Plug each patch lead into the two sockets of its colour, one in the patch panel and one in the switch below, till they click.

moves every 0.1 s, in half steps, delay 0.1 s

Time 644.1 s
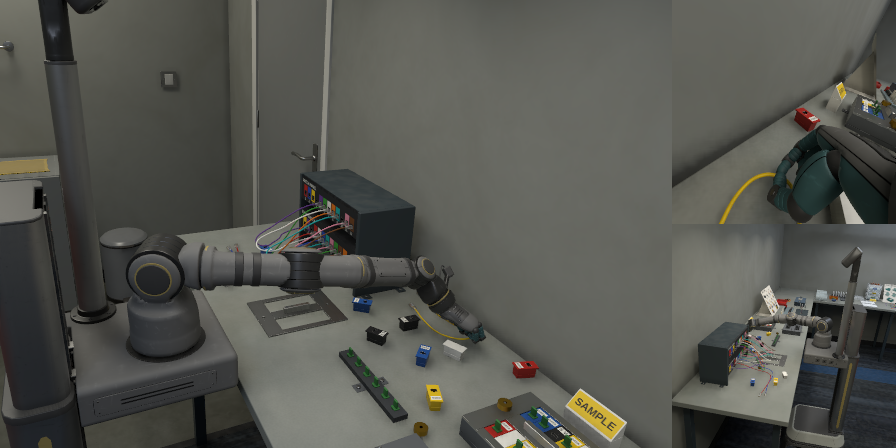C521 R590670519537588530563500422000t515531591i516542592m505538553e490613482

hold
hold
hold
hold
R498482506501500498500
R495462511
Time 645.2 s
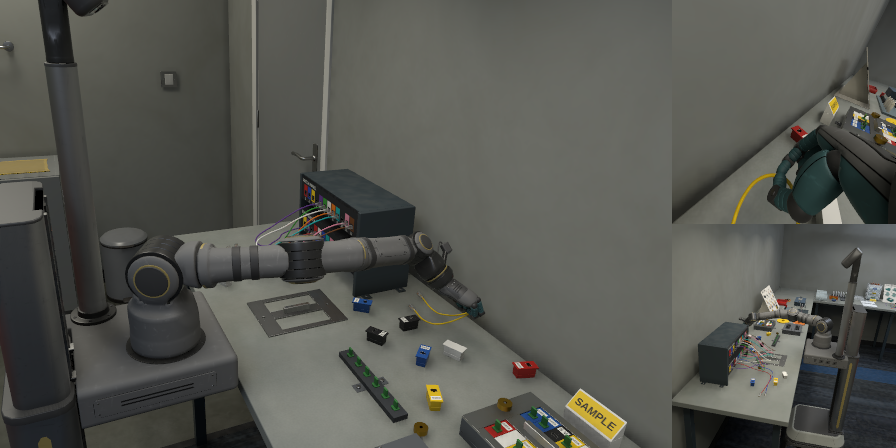C521 R588654524539586532562500422000t514531591i516542592m505538553e490604480

R481400545503500495500
R478396550
R475394553503500495500
R474394552
R472396551504500498500
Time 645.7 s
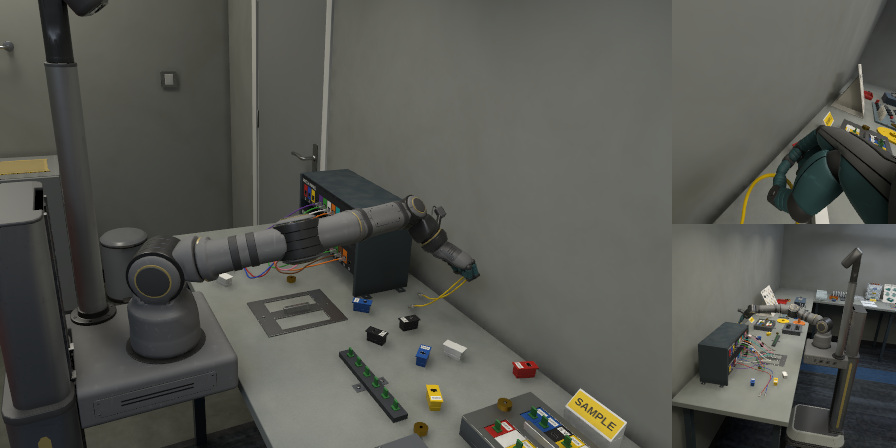C521 R584633533542585533562500422000t514531591i516542592m505538553e487595485

R472398548
R471400543501500498500
R466400535
R460400526
R453402509499500502500
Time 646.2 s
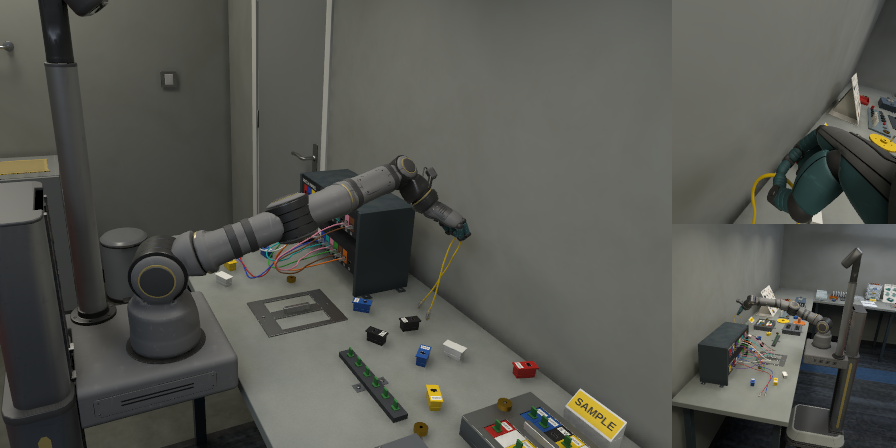C521 R578613542543584534562500422000t514531591i516542592m505538553e483588493

R445408491497500505500e489452478
R434422469494502508500
R425438454493504510500
R417458438492508512500t501510495i502490493
R412474427491508513500t502511494i503489492
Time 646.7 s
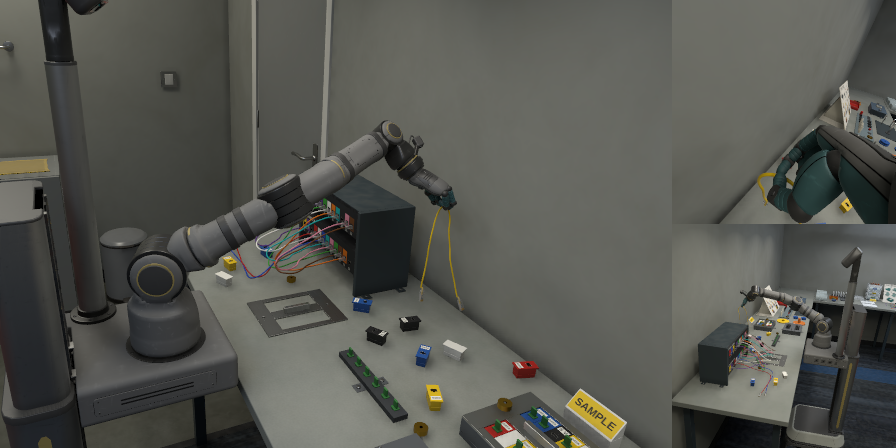C521 R565596539540586531562500421000t514531591i516542592m505538553e480577483

R406484421491510513500t502513493i503488491
R402492416490510515500t502514492i503486489
R398496415491512513500t503516491i504485488e463460409
R395498416491512513500t503516490i504485487e451456413
R394502415492512512500e439452419
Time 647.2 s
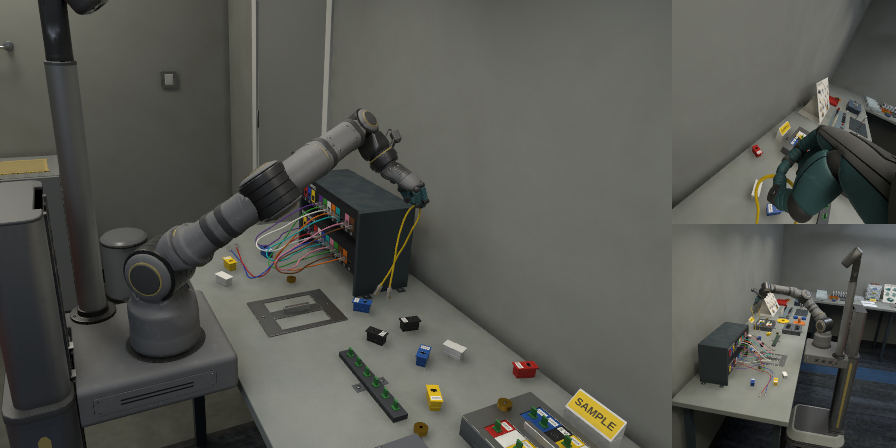C521 R546594523535591524556500417000t515531591i516542592m505538553e474568464

R394502415494512513500i504484487e422446427
R397506417494512513500e416452435
R401506422494512513500e413456443
R408506429494512513500e419466452
R418504436495510511500e432480454
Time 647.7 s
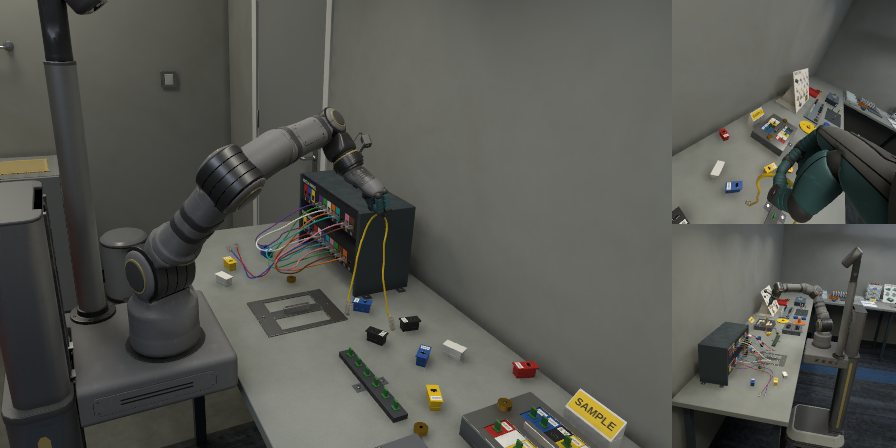C521 R525594506530594517549500413000t515531591i516542592m505538553e457558450

R436504449496508509500e450490463
R454502464495506507500e464494475
R473502479e477496487
Re489496495
Rt502513493i503488490
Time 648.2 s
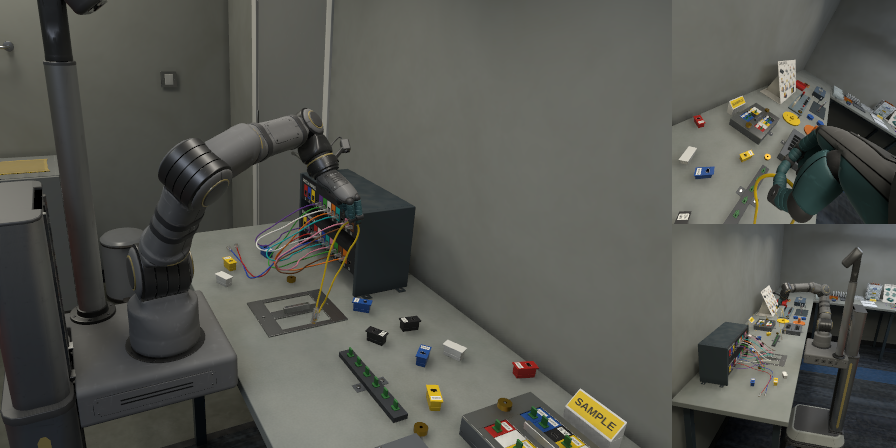C521 R514595498527596513545499411000t515531591i516542592m505538553e450557445

R501500498t501508496i502491494
hold
R503500499
hold
hold
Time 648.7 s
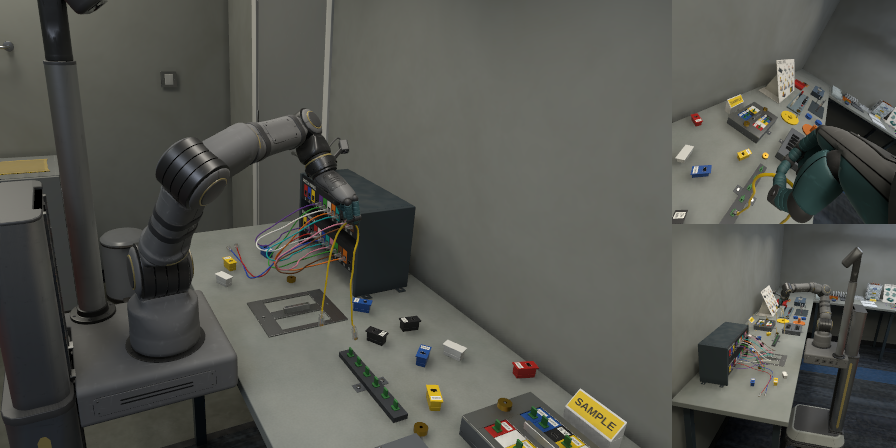C521 R513595498526596513545499411000t514531591i516542592m505538553e450556445

R504500501
hold
hold
hold
hold
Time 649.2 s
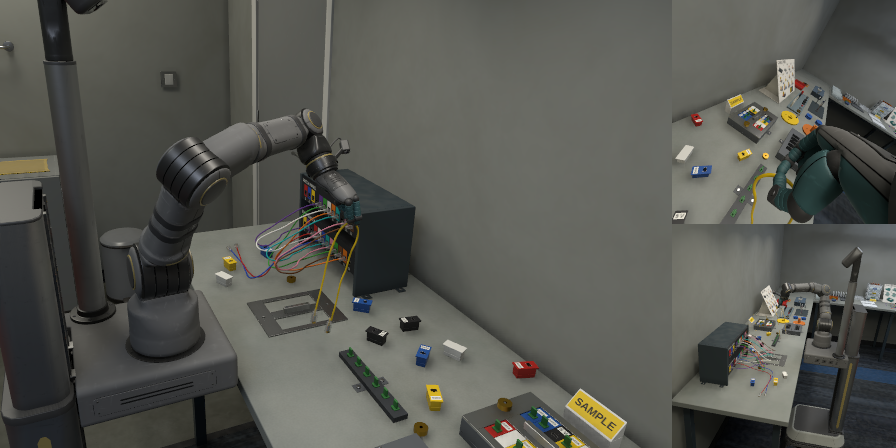C521 R514595498526596513545499411000t514531591i516542592m505538553e450556445

hold
hold
R502500497 B500501500
R505500496 B499502500
R506500495 B499504500
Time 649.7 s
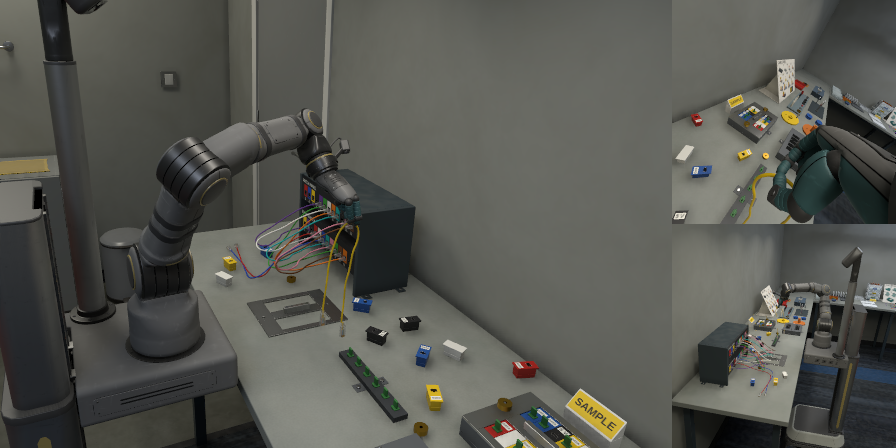C521 R514595498526596513545500411000t514531591i516542592m505538553e450556445

R507500493 B498505500
R511500491 B498505500
R513500487 B498506500
R516500484 B498507500
R517500485 B497509500
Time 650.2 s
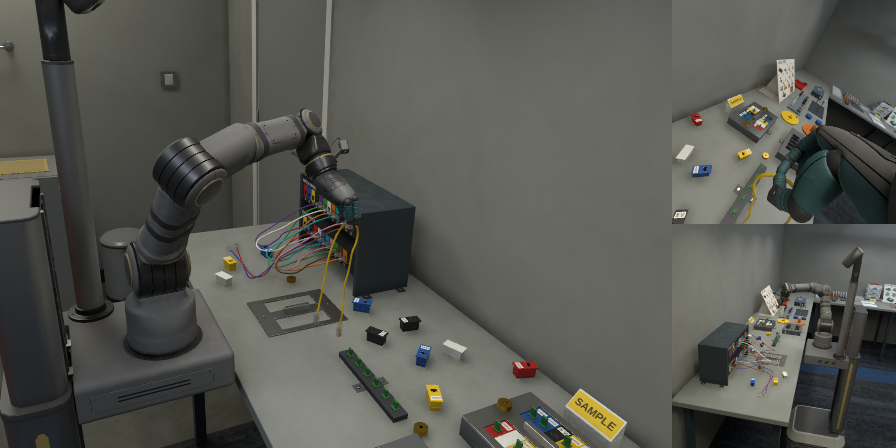C521 R514595498526596513545500411000t514531591i516542592m505538553e448557447

R519500484 B497510500
R520500482 B497510500
R522500481 B496511500
R525500478 B496512500
R524498475 B496513500
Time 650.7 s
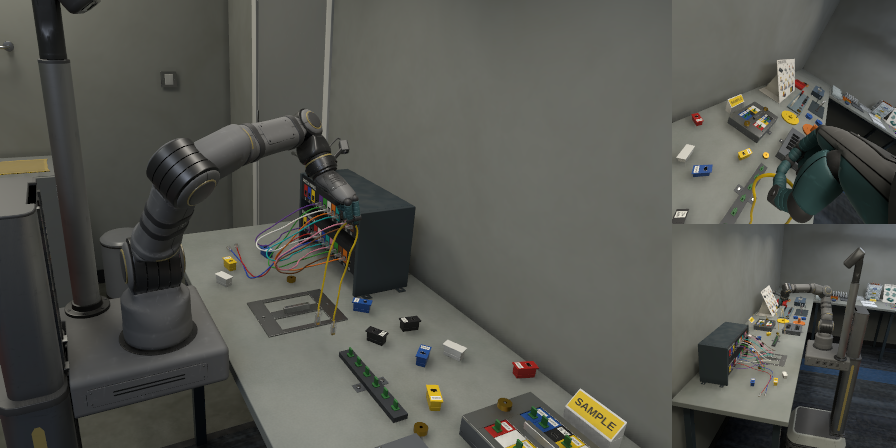C521 R513595498526596513545500411000t514531591i516542592m505538553e444558449

R527500475 B496513500
R528500473 B495514500
R528500473 B495514500
R529498472 B495515500
R532500471 B495516500
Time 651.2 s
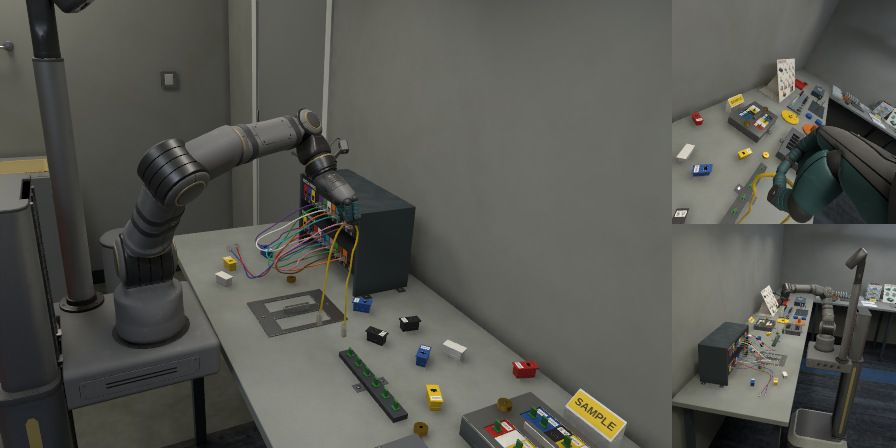C521 R513595498526596513545500411000t514531591i516542592m505538553e439559453

R532500471 B495516500
R532500471 B495516501
R534500468 B494516501
R534500468 B494517500
R533498467 B494517500
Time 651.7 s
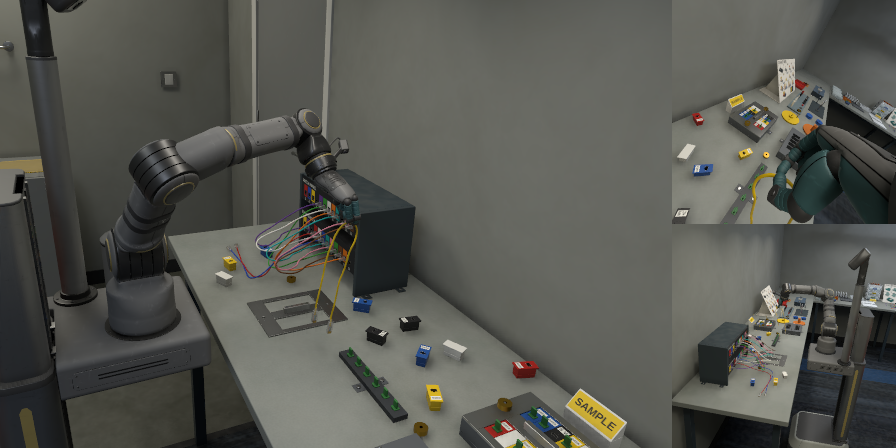C521 R513595498526596513545500411000t514531591i516542592m505538553e434560457

R533498469 B495517500
R534500468 B495517500
R534500468 B494517500
R534500468 B494517500
R533500469 B494516500
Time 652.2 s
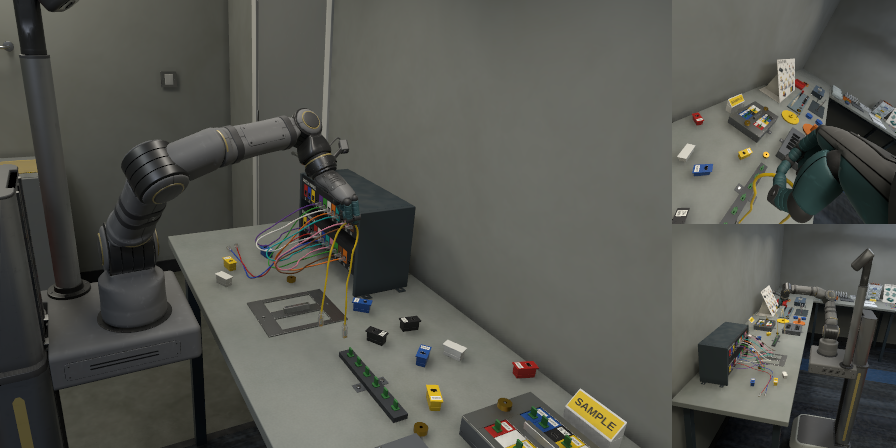C521 R513595498526596513545500411000t514531591i516542592m505538553e428562464

R533500469 B495516500
R533500469 B495516500
R532500471 B495516500
R531500473 B495515500
R529500472 B495514500
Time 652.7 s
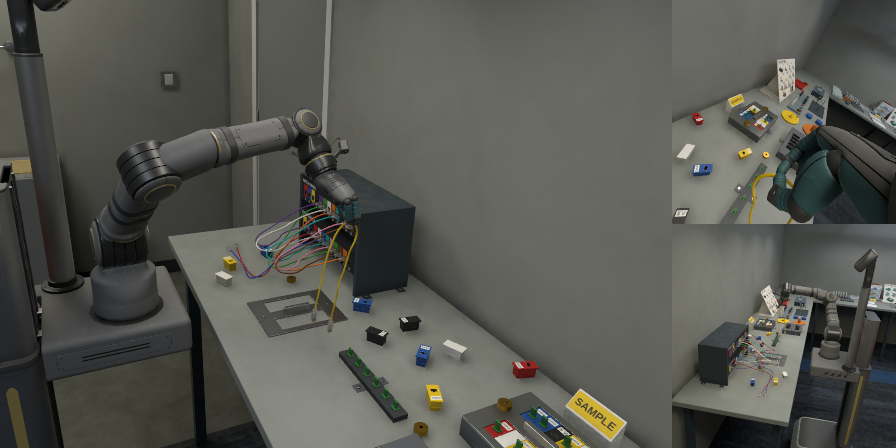C521 R513595498526596513545500411000t514531591i516542592m505538553e424564469

R529500472 B496514500
R527500475 B496513500
R526500476 B496512500
R525498478 B496511500
R523500477 B496511500
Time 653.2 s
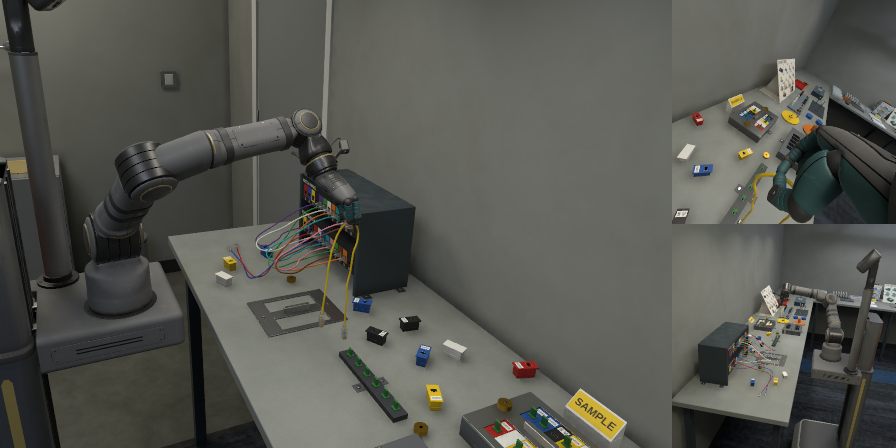C521 R513595498526596513545500411000t514531591i516542592m505538553e422565473

R521500480 B496510500
R519500484 B497509500
R516500484 B498508500
R516500487 B498508500
R513498487 B498507500
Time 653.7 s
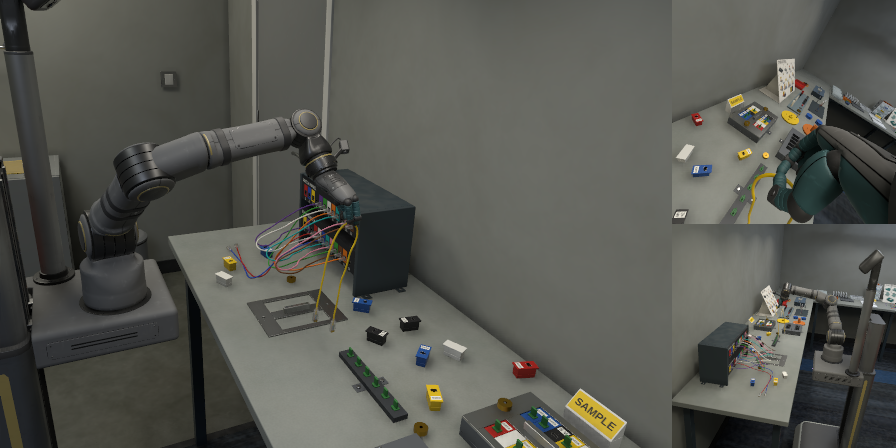C521 R514595498526596513545500411000t514531591i516542592m505538553e420567478

R511498491 B498505500
R511500491 B498504500
hold
R505500496 B499502500
hold
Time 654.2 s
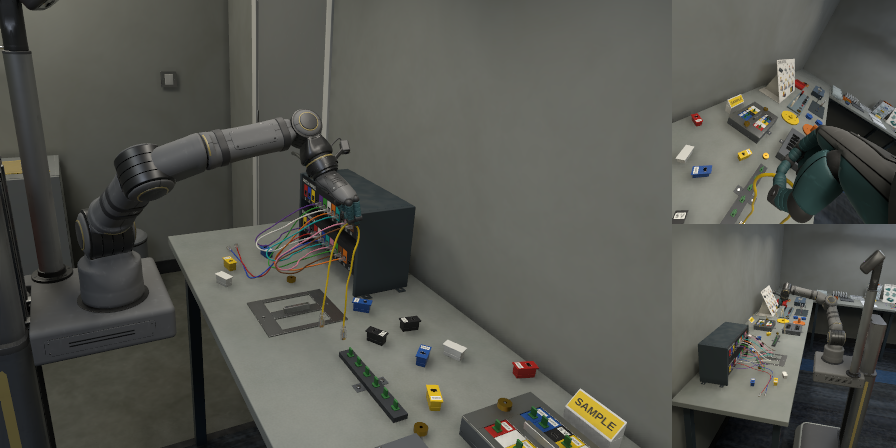C521 R514595498526596513545499411000t514531591i516542592m505538553e419567479

hold
hold
hold
hold
hold
